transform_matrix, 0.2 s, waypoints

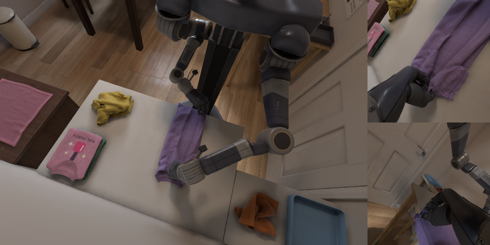R 186 29 812, 17 47 -87, 30 81 50, 0, tips 15 39 125, 22 53 126, 4 53 126, -13 47 121, -28 49 109. L 538 49 817, 8 39 -92, 18 90 40, 11, tips 16 -35 124, 21 -60 125, 4 -61 125, -12 -59 122, -28 -62 109. Base. Camera 657 34 1615, -41 -9 -91, -37 92 7
right matrix: -0.939 0.296 0.173 0.186 0.343 0.815 0.467 0.029 -0.002 0.498 -0.867 0.812; gripper: 0.000; thumb: 0.015 0.039 0.125; index: 0.022 0.053 0.126; middle: 0.004 0.053 0.126; ring: -0.013 0.047 0.121; little: -0.028 0.049 0.109
left matrix: -0.981 0.179 0.080 0.538 0.196 0.900 0.389 0.049 -0.002 0.397 -0.918 0.817; gripper: 0.011; thumb: 0.016 -0.035 0.124; index: 0.021 -0.060 0.125; middle: 0.004 -0.061 0.125; ring: -0.012 -0.059 0.122; little: -0.028 -0.062 0.109
base: 0.000 0.000 0.000

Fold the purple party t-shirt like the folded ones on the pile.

right matrix: -0.940 0.295 0.173 0.186 0.342 0.814 0.469 0.029 -0.003 0.500 -0.866 0.812; thumb: 0.016 0.055 0.120; index: 0.020 0.043 0.122; middle: 0.005 0.047 0.123
left matrix: -0.981 0.188 0.054 0.536 0.195 0.943 0.271 0.051 0.000 0.276 -0.961 0.825; gripper: 0.024; thumb: 0.015 -0.026 0.124; index: 0.021 -0.067 0.125; middle: 0.004 -0.067 0.125; ring: -0.012 -0.067 0.122; little: -0.028 -0.069 0.109
